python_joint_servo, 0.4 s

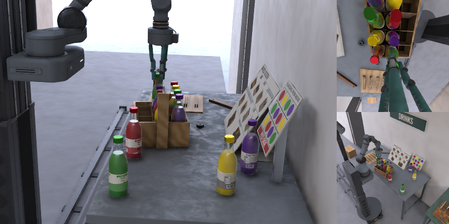R joints -69 55 29 114 -11 44 35, 444 227 207, 0 0 -100, -55 -83 0, 29. Torso joints 821. Base. Camera 660 -1590 660, -9 95 -31, 99 11 3
arm.servo_j([-1.202, 0.967, 0.498, 1.987, -0.191, 0.767, 0.615])
arm.gripper.move(0.029)
torso.move(0.821)
base.move(0.000, 0.000, 0.000)

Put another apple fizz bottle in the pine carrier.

arm.servo_j([-1.218, 0.984, 0.575, 2.010, -0.162, 0.649, 0.649])
arm.gripper.move(0.000)
